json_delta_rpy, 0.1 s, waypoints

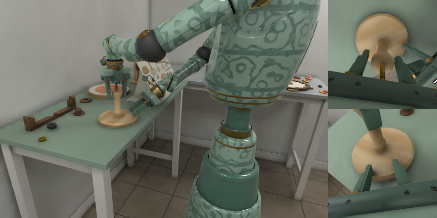R 452 28 35, 68 47 -57, 56 -83 0, 44. L 508 65 114, -1 0 -100, -70 -72 1, 57. Base. Camera 101 908 434, 21 -90 -38, -97 -24 2

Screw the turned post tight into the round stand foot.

{"right": {"position": {"x": 0.4, "y": -1.9, "z": -4.0}, "rotation": {"roll": -0.2, "pitch": 0.6, "yaw": -0.1}}, "left": {"position": {"x": 0.5, "y": -0.2, "z": 0.8}, "rotation": {"roll": 0.3, "pitch": -0.3, "yaw": 49.4}}}
